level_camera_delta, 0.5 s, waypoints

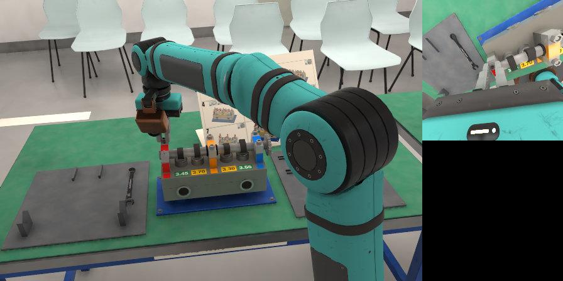R -154 538 889, 0 100 0, 99 0 -12, 12. Camera 1500, -3 53 85, 100 5 0

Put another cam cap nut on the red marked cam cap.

R501500500500635500488
